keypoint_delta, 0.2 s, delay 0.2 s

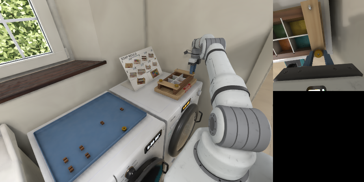R 439 465 968, -1 100 0, 74 1 68, 34. Base. Camera 1424, -4 54 84, 100 7 0

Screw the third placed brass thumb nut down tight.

R500500501537499481463499516 B500500500
